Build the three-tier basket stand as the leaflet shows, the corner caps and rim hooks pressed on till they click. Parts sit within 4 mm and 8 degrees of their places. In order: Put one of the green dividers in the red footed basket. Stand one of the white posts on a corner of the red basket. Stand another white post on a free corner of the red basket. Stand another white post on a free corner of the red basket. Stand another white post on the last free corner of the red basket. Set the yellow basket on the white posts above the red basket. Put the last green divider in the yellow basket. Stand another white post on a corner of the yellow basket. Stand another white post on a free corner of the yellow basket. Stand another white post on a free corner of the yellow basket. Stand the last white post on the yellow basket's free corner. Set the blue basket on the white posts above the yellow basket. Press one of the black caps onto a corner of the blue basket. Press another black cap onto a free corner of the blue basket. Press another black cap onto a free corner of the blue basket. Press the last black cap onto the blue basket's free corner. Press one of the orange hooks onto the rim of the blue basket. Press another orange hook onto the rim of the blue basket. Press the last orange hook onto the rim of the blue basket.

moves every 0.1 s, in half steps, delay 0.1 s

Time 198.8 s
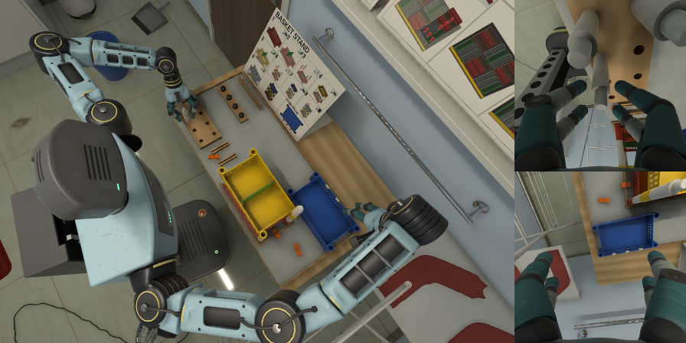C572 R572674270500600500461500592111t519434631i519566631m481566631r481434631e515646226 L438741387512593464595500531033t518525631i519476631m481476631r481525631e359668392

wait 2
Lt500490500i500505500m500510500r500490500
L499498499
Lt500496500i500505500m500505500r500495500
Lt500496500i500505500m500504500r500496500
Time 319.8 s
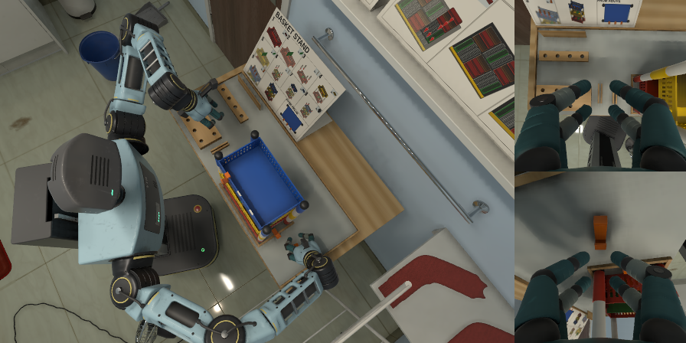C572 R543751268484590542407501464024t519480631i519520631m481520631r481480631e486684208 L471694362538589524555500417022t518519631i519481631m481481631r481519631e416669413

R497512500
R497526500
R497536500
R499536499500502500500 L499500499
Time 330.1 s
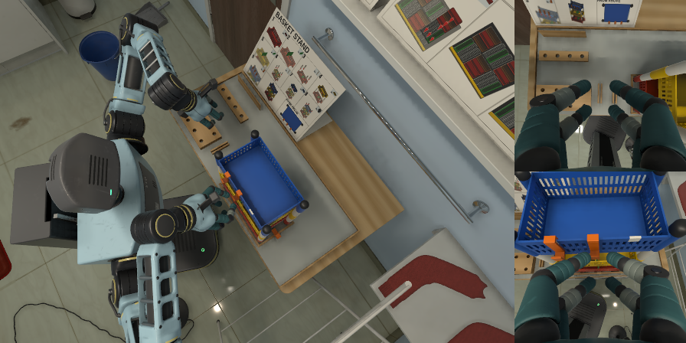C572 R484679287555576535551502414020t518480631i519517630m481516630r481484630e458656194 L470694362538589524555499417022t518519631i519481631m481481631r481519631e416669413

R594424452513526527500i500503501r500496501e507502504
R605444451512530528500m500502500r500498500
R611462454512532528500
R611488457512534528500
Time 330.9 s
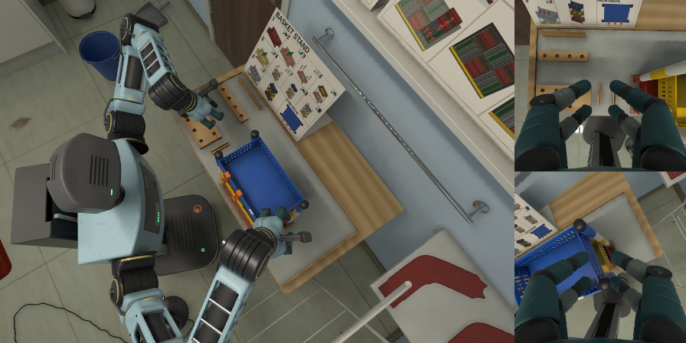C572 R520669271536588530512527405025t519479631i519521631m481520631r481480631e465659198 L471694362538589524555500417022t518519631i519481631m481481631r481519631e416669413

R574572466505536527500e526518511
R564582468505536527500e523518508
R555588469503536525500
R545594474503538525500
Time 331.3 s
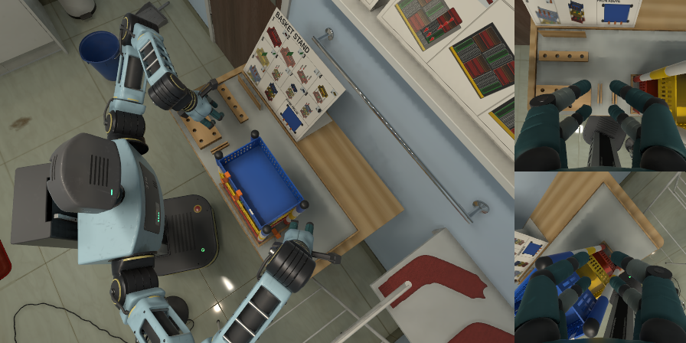C572 R534682264526593526486531406025t519479631i519521631m481520631r481480631e470662200 L471694362538589524555500417022t518519631i519481631m481481631r481519631e416669413

R536598474502536527500
R528602477500536525500
R519606480500536525500
R511608486499538524500
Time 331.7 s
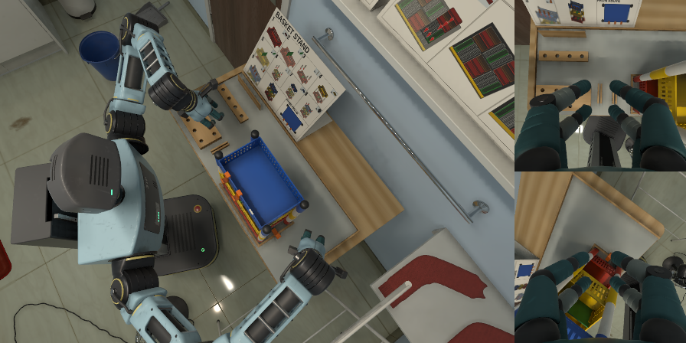C572 R540701260516596523460527412025t519479631i519521631m481520631r481480631e475668200 L471694362538589524555500417022t518519631i519481631m481481631r481519631e416669413

R504612487498538526500e517526505
R497616494496536524500
R487620502496536524500
R478622512495536523500
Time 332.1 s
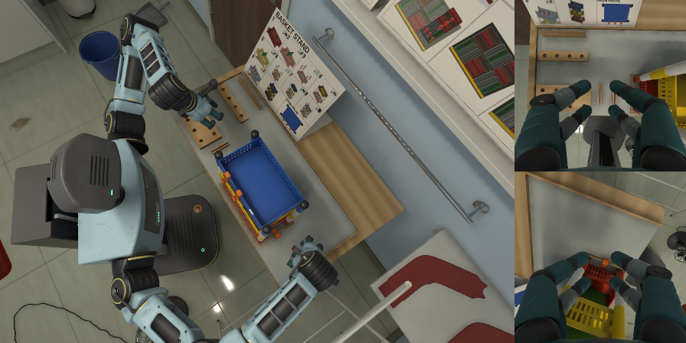C572 R541721258505598519437518424025t519479631i519521631m481520631r481480631e478673201 L471694362538589524555500417022t518519631i519481631m481481631r481519631e416669413

R469622520495534523500
R462612533495532520500
R460600542495526517500
R464576540496518510500
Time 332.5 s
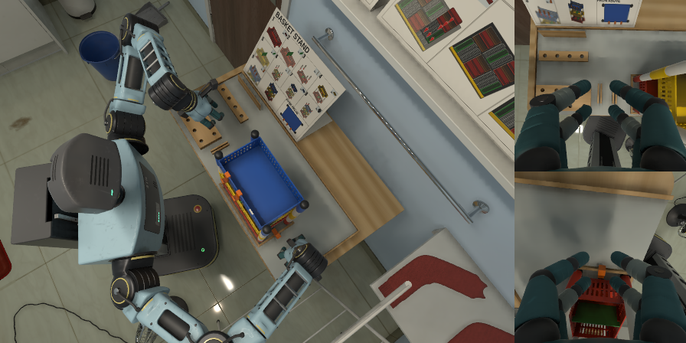C572 R536743262495599515421505439025t519479631i519521631m481520631r481480631e481679202 L471694362538589524555500417022t518519631i519481631m481481631r481519631e416669413

R472552534499510504500e512508517
R483526520
R492508509
hold
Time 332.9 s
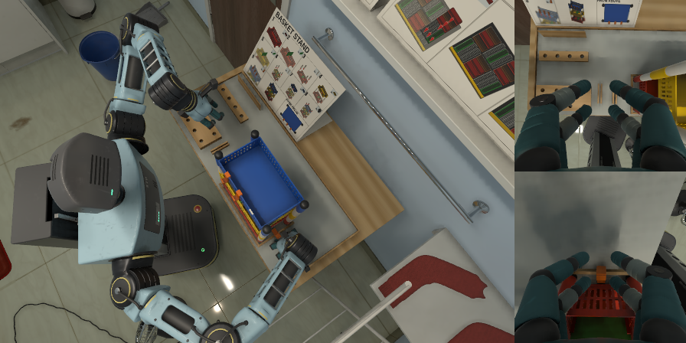C572 R532752268492599514417502444025t519479631i519521631m481520631r481480631e484681206 L471694362538589524555500417022t518519631i519481631m481481631r481519631e416669413

R497498500500500500500
hold
R497500500
R494512503
R492526506501502501500
R489534509
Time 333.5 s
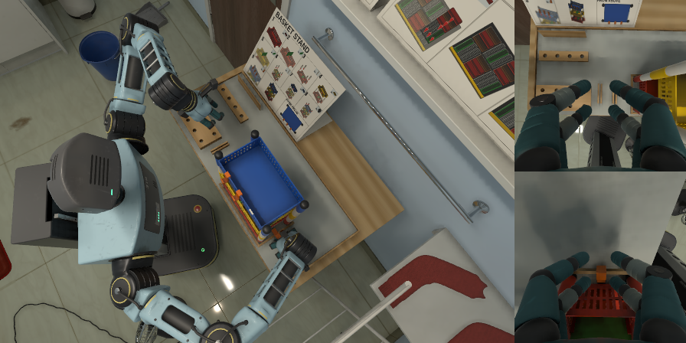C572 R531753268492599514417502444025t519479631i519521631m481520631r481480631e484681206 L471694362538589524555500417022t518519631i519481631m481481631r481519631e416669413

R489534509
R492524506
hold
hold
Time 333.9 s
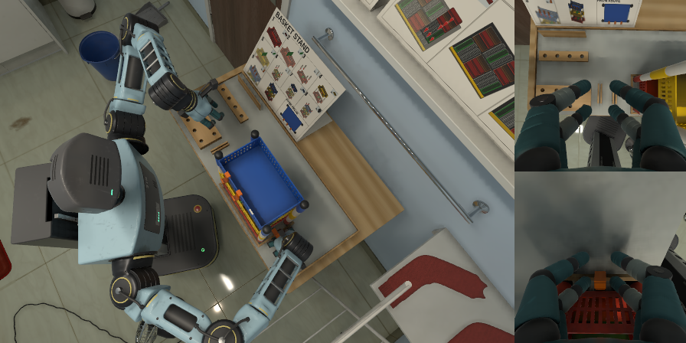C572 R530759270492599515416501445025t519479631i519521631m481520631r481480631e485684206 L471694362538589524555500417022t518519631i519481631m481481631r481519631e416669413

Rt500504500i500495500m500495500r500505500
hold
Rt500504500i500495500m500495500r500505500
Rt500504500i500495500m500495500r500505500
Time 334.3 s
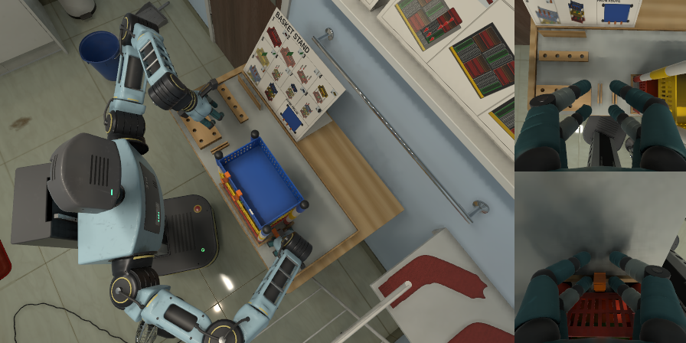C572 R529759270492599515416501445019t519482631i519518631m481518631r481483631e485684206 L471694362538589524555500417022t518519631i519481631m481481631r481519631e416669413

Rt500504500i500495500m500495500r500505500
Rt500504500i500495500m500495500r500505500
Rt500504500i500495500m500500499r500501500
Rt500504501i500495500m500501500
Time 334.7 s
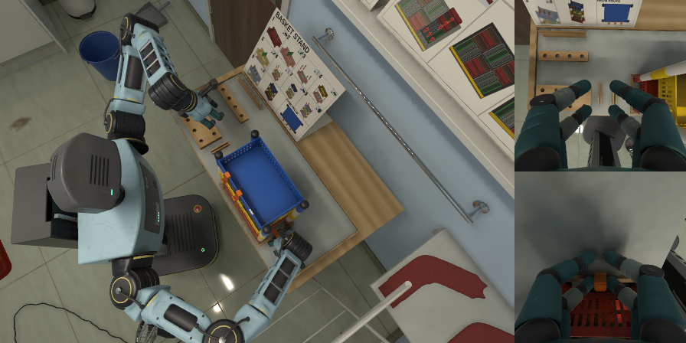C572 R530759270492599515416501445009t519486631i519512631m481514631r481486632e485684206 L471694362538589524555500417022t518519631i519481631m481481631r481519631e416669413

Rt500504500i500495499r500500499
Rt500505500i500495500
Rt500506500i500496500m500499500
Rt500506497i500492496m500490496r500510496
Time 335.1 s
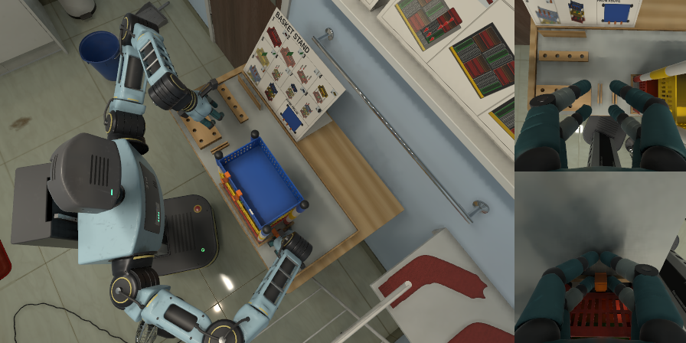C572 R530759270492599515416501445000t519491631i519507631m481515631r481486631e485684206 L471694362538589524555500417022t518519631i519481631m481481631r481519631e416669413

Rt500513492i500480488m500477489r500523489
Rt500507495i500487493m500486494r500515494
Rt500500499i500498498m500497499r500503499
Rt500499500i500499499
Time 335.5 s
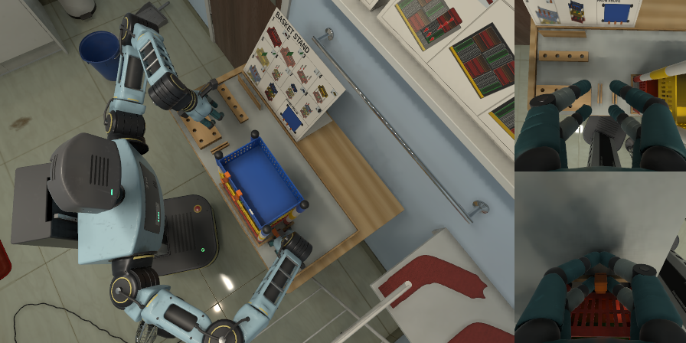C572 R530759270492599515416501445000t519494630i519505630m481511630r481490630e485684206 L471694362538589524555500417022t518519631i519481631m481481631r481519631e416669413

Ri500499499r500503499
hold
R497496500
R499484499
R503474497500498500500
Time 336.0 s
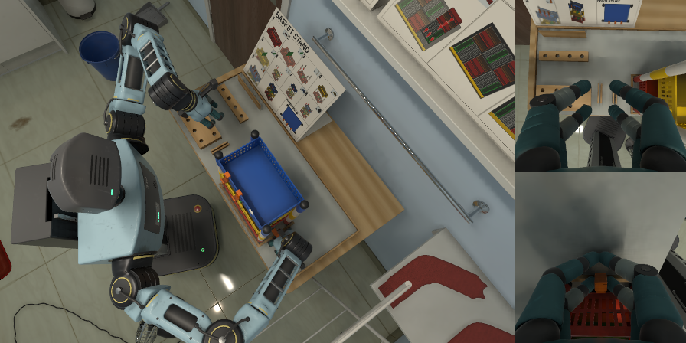C572 R529759270492599515416501445000t519492630i519506630m481512631r481489630e485684206 L471694362538589524555500417022t518519631i519481631m481481631r481519631e416669413

R511472491499488499500t500502500
R518478487497474497500i500497499
R524484487499464496500
R527488487499458496500t500502499
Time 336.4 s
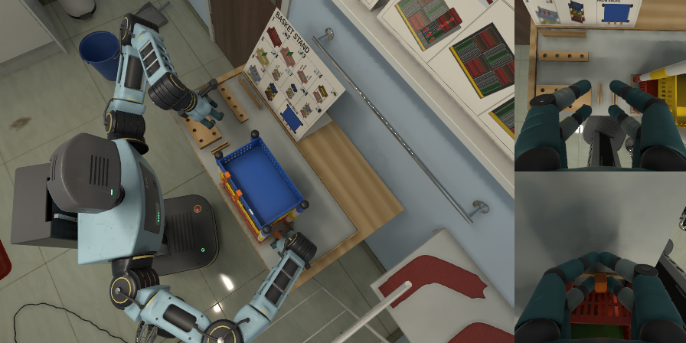C572 R532755268491599513422502437000t519492631i519506630m481512631r481489630e485683207 L471694362538589524555500417022t518519631i519481631m481481631r481519631e416669413

R529492487497456494500
R529494487497456494500
R530494490496458496500
R528496491497458497500
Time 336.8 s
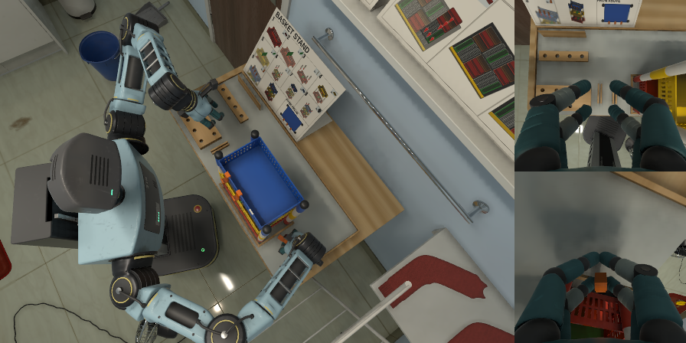C572 R538753266491599509442502418000t519493630i519506630m481512631r481489630e487684210 L471694362538589524555500417022t518519631i519481631m481481631r481519631e416669413

R525498494497456497500
R524498495497456497500
R523500497497456497500
R523500497497458497500e509502531
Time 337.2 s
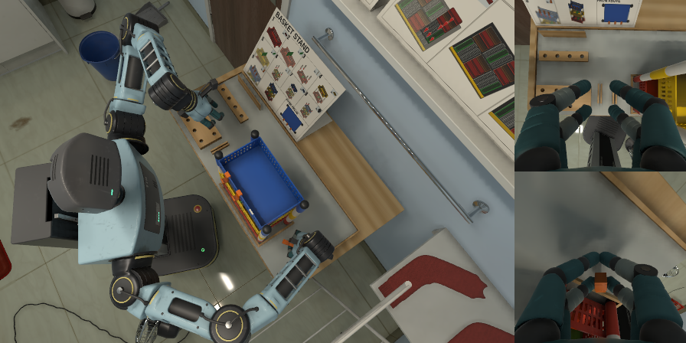C572 R543753265490599505467501406000t519493630i519506630m481512631r481489630e489685214 L471694362538589524555500417022t518519631i519481631m481481631r481519631e416669413

R521502498497458497500
R520502500497456497500
R517504503499456499500
R516506504497456500500
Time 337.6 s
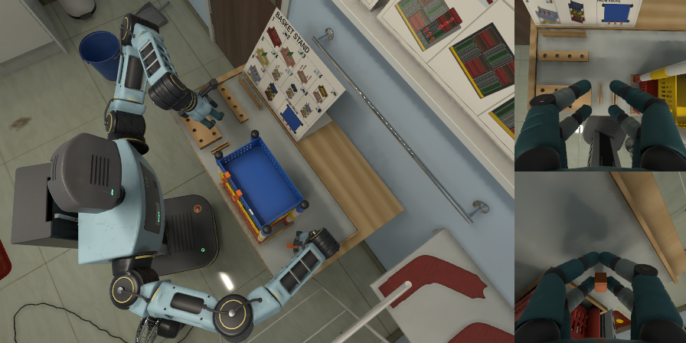C572 R547753265490599500494500400000t519493630i519506630m481512631r481489630e491686219 L471694362538589524555500417022t518519631i519481631m481481631r481519631e416669413

R513510504497458500500
R510512504497458500500
R507514504499460501500
R503514503499464501500
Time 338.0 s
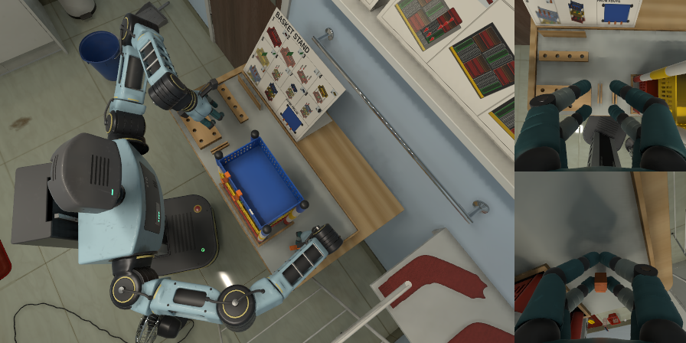C572 R549756266489599496521498402000t519493630i519506630m481512631r481489630e492688225 L471694362538589524555500417022t518519631i519481631m481481631r481519631e416669412

R500518503499474501500
R499518501500484500500
R497514500
hold
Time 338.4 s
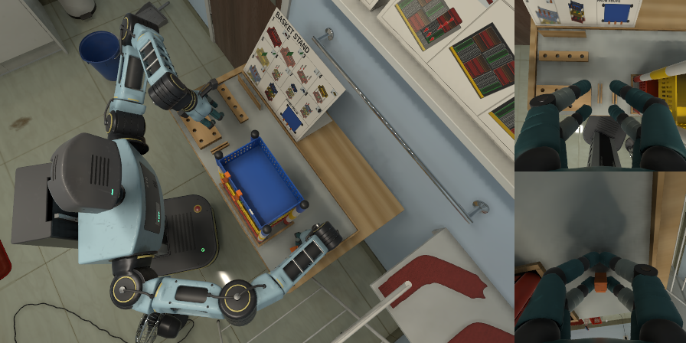C572 R550759266489599494535498406000t519493630i519506630m481512631r481489630e493691227 L471694362538589524555500417022t518519631i519481631m481481631r481519631e416669412

hold
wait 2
Rt500498500i500501499m500499499r500501499
Rt500492500i500508500m500504500r500495500
Rt500488501i500513501m500507501r500492501
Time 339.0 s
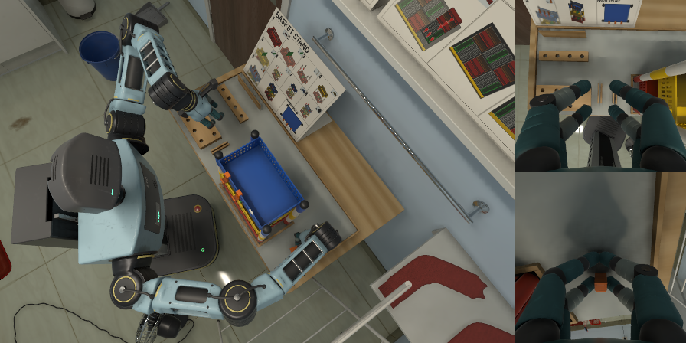C572 R550759266489599494536498407000t519492630i519507630m481513631r481488630e493691227 L471694362538589524555500417022t518519631i519481631m481481631r481519631e416669413

Ri500513501m500507501r500492501
hold
Ri500504500
Rm500501500
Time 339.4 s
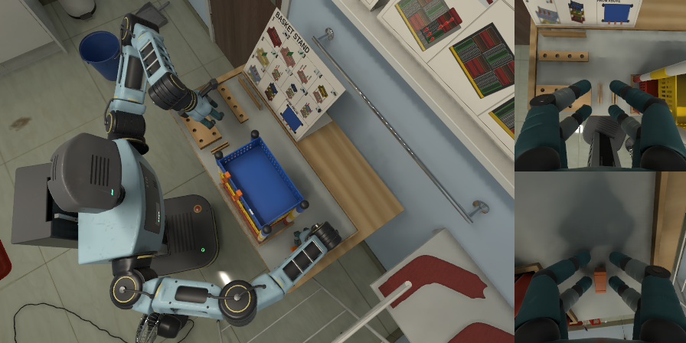C572 R550759266489599494536498407022t519481631i519519631m481519631r481481631e493691227 L471694362538589524555500417022t518519631i519481631m481481631r481519631e416669412

R499496499
R499478499
R497460500499504499500t500499500
R494448500498524493500
R492450500500550489500
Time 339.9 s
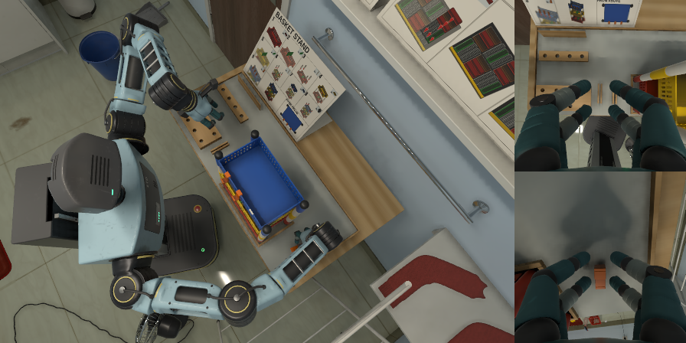C572 R550756266490599494535498406023t519480631i519520631m481520631r481480631e493690227 L471694362538589524555500417022t518519631i519481631m481481631r481519631e416669413

R493454499501568484500
R493460499503576483500
R494464497505578483500e485464472
R496466496507578484500e485470472
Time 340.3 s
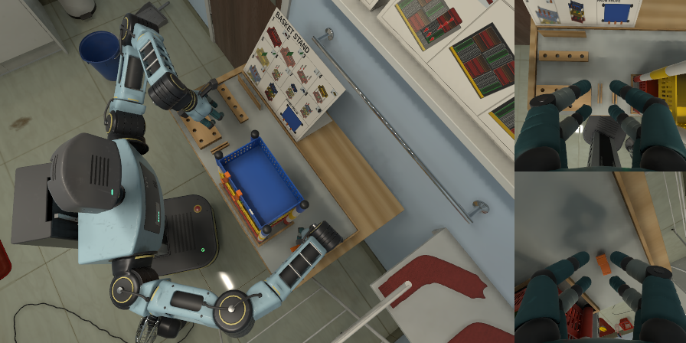C572 R549748266497600497499497400024t519480631i519520631m481520631r481480631e490684221 L471694362538589524555500417022t518519631i519481631m481481631r481519631e416669413

R500468494508580486500e485474475
R503470494511580486500e487480476
R504472493513578487500
R506472491514578488500
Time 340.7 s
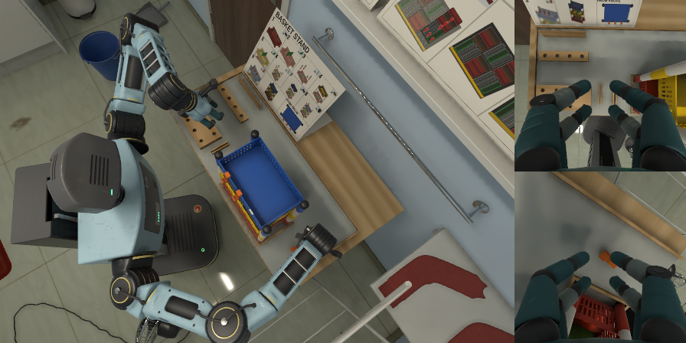C572 R550742266507600501451504413024t519480631i519520631m481520631r481480631e488678216 L471694362538589524555500417022t518519631i519481631m481481631r481519631e416669413

R507472490517578488500
R508470489517578488500
R510472487518576490500
R510472487521576490500
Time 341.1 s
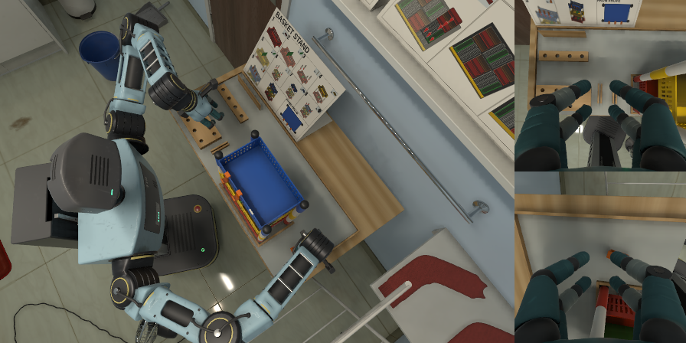C572 R551737264516599505417516447024t519480631i519520631m481520631r481480631e485676211 L471694362538589524555500417022t518519631i519481631m481481631r481519631e416669413

R503478489522570491500e484484479
R496486493521566493500
R492498500523566494500
R490508507525570494500
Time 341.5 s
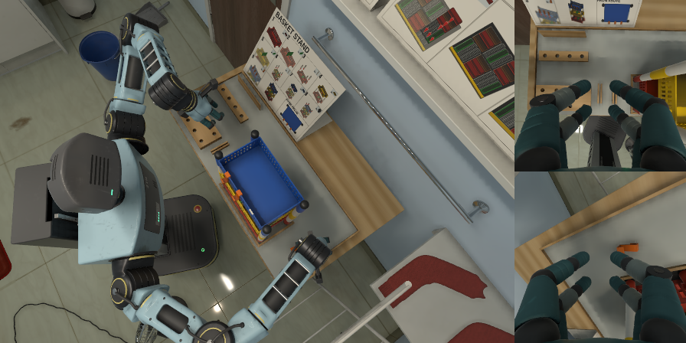C572 R553733263525597509404525491024t519480631i519520631m481520631r481480631e482673207 L471694362538589524555500417022t518519631i519481631m481481631r481519631e416669413

R492516509530572495500
R490518510532574495500
R490520507534574497500e494516477
R490522507535572495500
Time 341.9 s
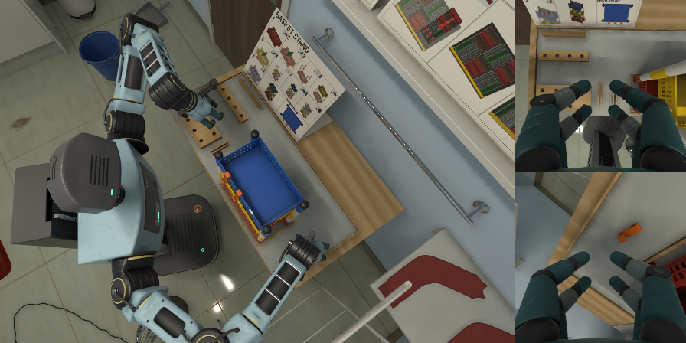C572 R552736264533594512411526538024t519480631i519520631m481520631r481480631e480672204 L471694362538589524555500417022t518519631i519481631m481481631r481519631e416669413

R490526504537572497500
R489532503538570498500e495528476
R489536500538568498500e495534473
R489540500537562499500e497532477
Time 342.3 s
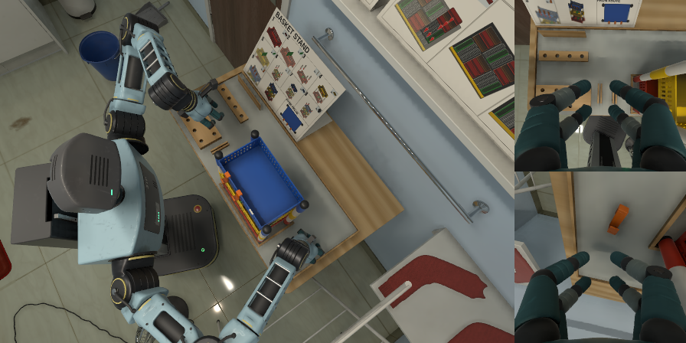C572 R550740265542590516439515578024t519480631i519520631m481520631r481480631e478676200 L471694362538589524555500417022t518519631i519481631m481481631r481519631e416669413

R492544500527542498500e500522489
R494546500514522500500
R496532501
hold
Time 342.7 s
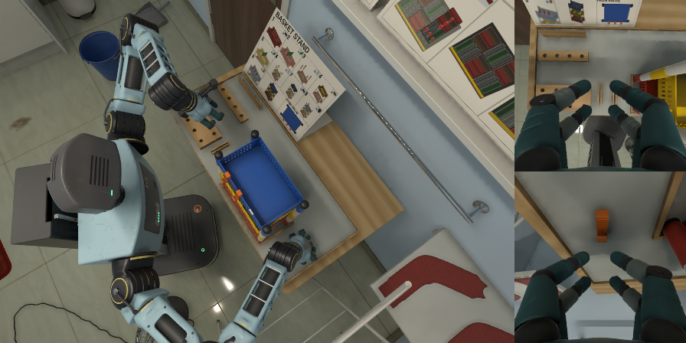C572 R549747265547586518463501593024t519480631i519520631m481520631r481480631e478680197 L471694362538589524555500417022t518519631i519481631m481481631r481519631e416669413

hold
hold
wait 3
R500498500
hold
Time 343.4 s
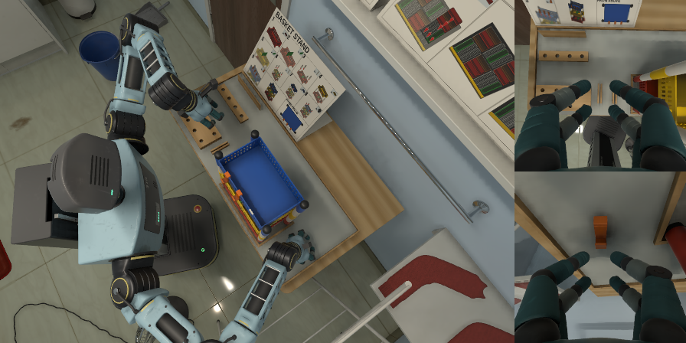C572 R549750266547586518465500594024t519480631i519520631m481520631r481480631e479681197 L471694362538589524555500417022t518519631i519481631m481481631r481519631e416669412

hold
hold
R497514500
R499530501500498500500e508526500
R499540501e511532503
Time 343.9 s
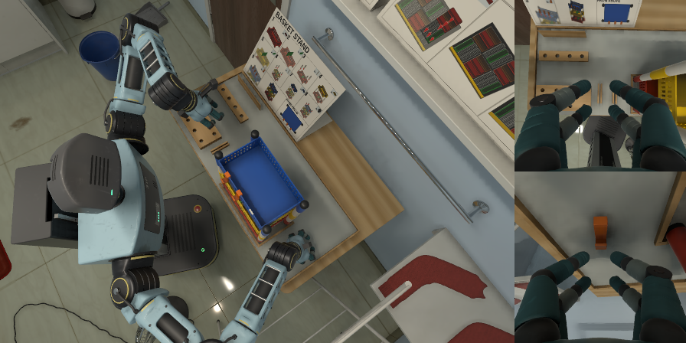C572 R549751266547586518464500593024t519480631i519520631m481520631r481480631e479681197 L471694362538589524555500417022t518519631i519481631m481481631r481519631e416669412

R499540501
R499526501
hold
hold
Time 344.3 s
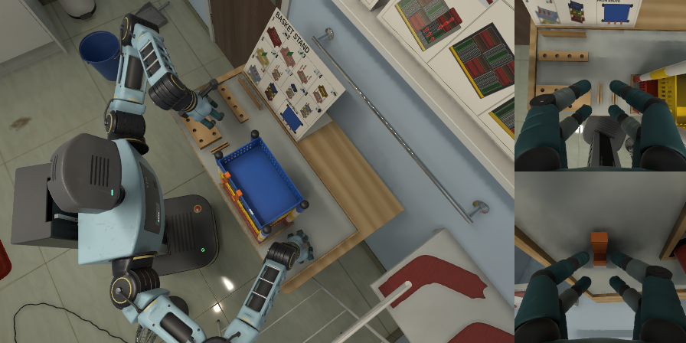C572 R550758266547586518464500593024t519480631i519520631m481520631r481480631e480686197 L471694362538589524555500417022t518519631i519481631m481481631r481519631e416669413

Rt500505500i500496500m500494500r500505500
hold
Rt500505500i500496500r500505500
Rt500506500i500496500m500494500r500505500
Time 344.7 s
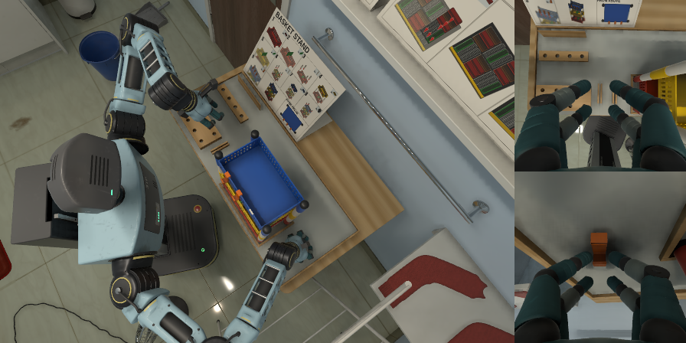C572 R550758266547586518464500593018t519483631i519518631m481517631r481483631e480686198 L471694362538589524555500417022t518519631i519481631m481481631r481519631e416669413

Rt500505500i500496500m500494500r500505500
Rt500506500i500496500m500494500r500505500
Rt500506500i500496500m500494500r500505500
Rt500501500i500501500m500494500r500505500
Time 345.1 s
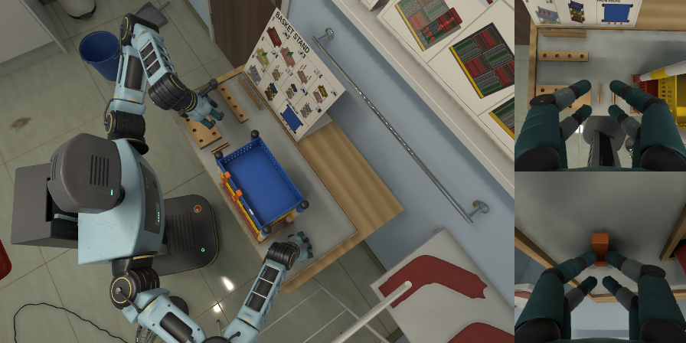C572 R550758266547586518464500593008t519489632i519514631m481510631r481489631e480686198 L471694362538589524555500417022t518519631i519481631m481481631r481519631e416669413

Rr500505500
Rt500501499i500498499m500499499
Rt500512495i500484494m500486493r500513493
Rt500520490i500471485m500474483r500525484
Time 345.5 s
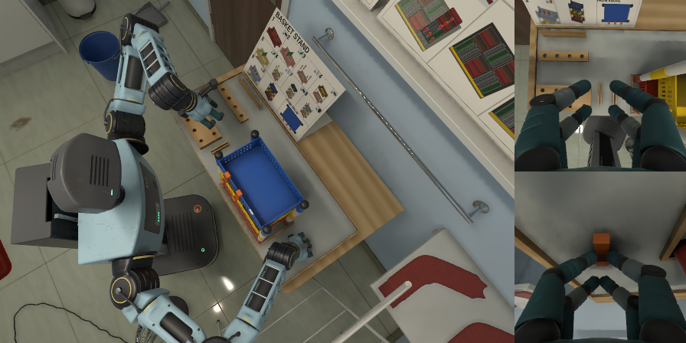C572 R550758266547586518464500593008t519490631i519515631m481506632r481492632e480686198 L471694362538589524555500417022t518519631i519481631m481481631r481519631e416669413

Rt500525485i500464476m500466474r500533475
Ri500465477m500467475
Rt500516491i500473484m500474482r500525483
Rt500510496i500482492m500482490r500517491
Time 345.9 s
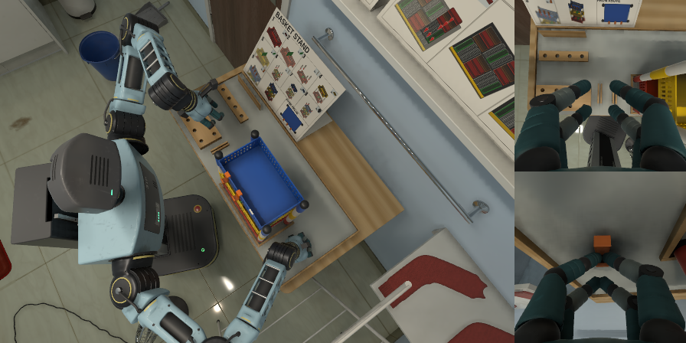C572 R550758266547586518464500593000t519494630i519511630m481504630r481495630e480686198 L471694362538589524555500417022t518519631i519481631m481481631r481519631e416669413

Rt500509496i500485493m500485491r500514492
Ri500484493
R499496499
R497480500500498500500
R497456500499494499500
R496420501491480494500
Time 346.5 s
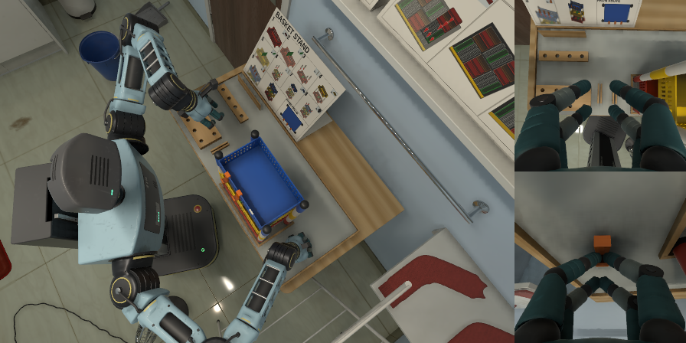C572 R550757266547586518464500593001t519494630i519511630m481505630r481494630e480686197 L471694362538589524555500417022t518519631i519481631m481481631r481519631e416669413

R496392501481464490500
R494376503474448486500t500510495i500482491m500483490r500517491e481458493
R494372503470440485500t500513494i500478489m500479488r500520489e482458496
R494374500469436484500t500515492i500475486m500476485r500523486e482462496
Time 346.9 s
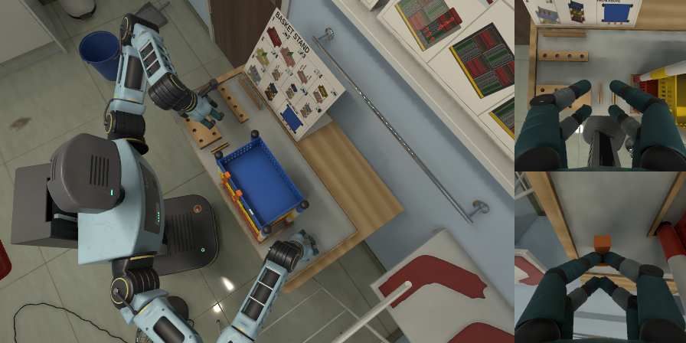C572 R549737266548586520443513581001t519494630i519511630m481504630r481494630e477681195 L471694362538589524555500417022t518519631i519481631m481481631r481519631e416669413

R493378499467434482500t500517491i500472483m500473482r500526483e483468497
R493384499466432481500t500519489i500469480m500471479r500529480e486470500
R491390497466432481500t500521488i500467478m500468476r500532477e487472502
R489394497466434478500
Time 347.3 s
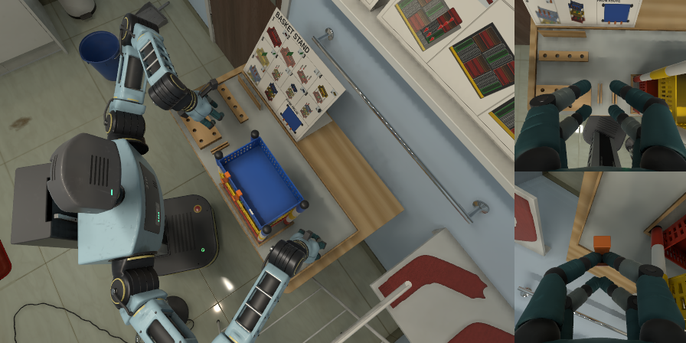C572 R548718266548585522421532552000t519494630i519510630m481504630r481494630e474674194 L471694362538589524555500417022t518519631i519481631m481481631r481519631e416669413

R487398496466434478500
R484402499466434478500
R482404499466434478500
R476406502466434478500
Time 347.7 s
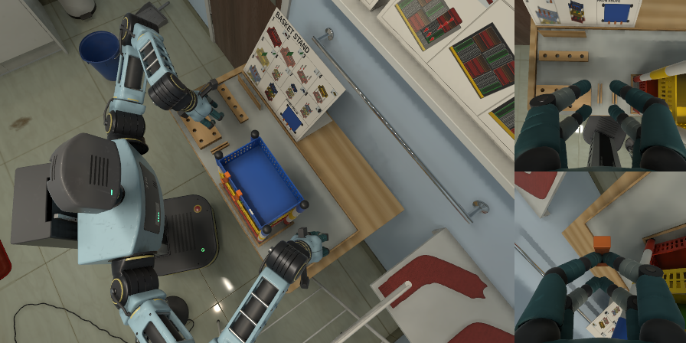C572 R546697266550583525414551502000t519495630i519510630m481504630r481494630e471670195 L471694362538589524555500417022t518519631i519481631m481481631r481519631e416669413

R472408503464436477500
R465412505464436477500
R459414508464436477500e486472509
R449420512464436477500e485472507
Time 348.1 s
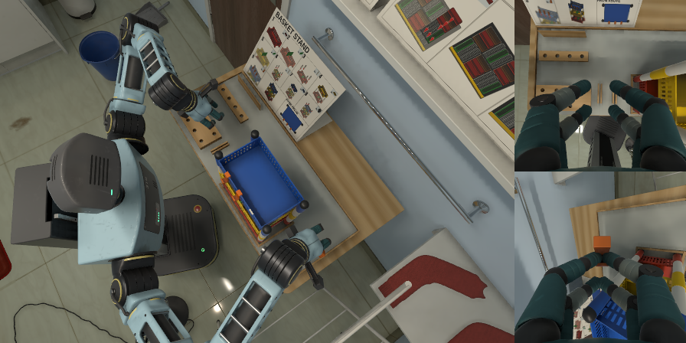C572 R541681267551582527430557457000t519495630i519510630m481504630r481494630e470666196 L471694362538589524555500417022t518519631i519481631m481481631r481519631e416669413

R439426517466436475500e483474506
R428436520464436474500
R418444521464436474500
R410458524463436475500
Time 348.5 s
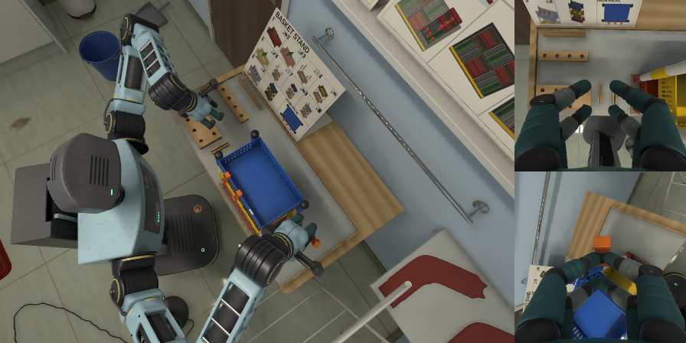C572 R530668270552580530464552422000t519495630i519510630m481504630r481494630e467661197 L471694362538589524555500417022t518519631i519481631m481481631r481519631e416669413

R403472526463436475500
R397492526464438474500
R393510525464438474500
R393534522464440474500e480508475
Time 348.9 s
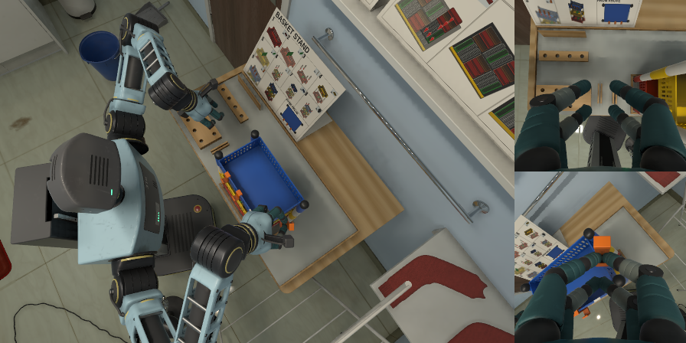C572 R515663274553579532501537407000t519495630i519510630m481504630r481494630e464660195 L471694362538589524555500417022t518519631i519481631m481481631r481519631e416669413

R398556519464440474500e481512473
R418582513467446477500
R441594507471452481500
R465588502479466488500
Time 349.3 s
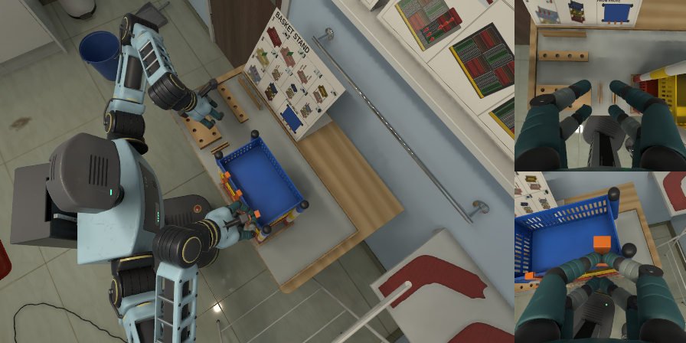C572 R496674278555576534543509410000t519495630i519510630m481504630r481494630e460662190 L470694362538589524555499417022t518519631i519481631m481481631r481519631e416669413

R483568500487478493500
R493540499
hold
R497504500t500516492i500473484m500475483r500525484
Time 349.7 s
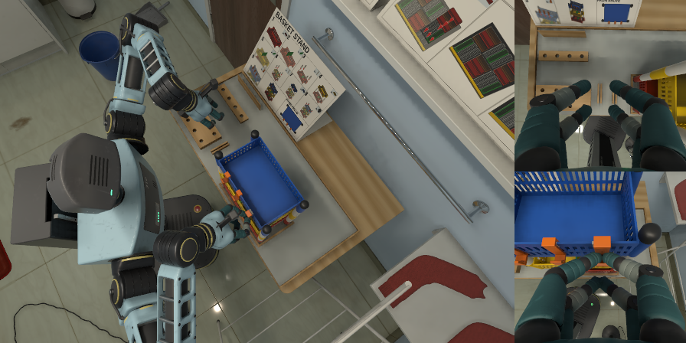C572 R493685278554576535555500416000t519495630i519510630m481504630r481494630e460667186 L471694362538589524555500417022t518519631i519481631m481481631r481519631e416669413

Rt500510496i500482491m500483490r500517491
Rt500508497i500484493m500485492r500514493
R499498499499500501500
R500498500497500503500r500515492
R501498504494500506500
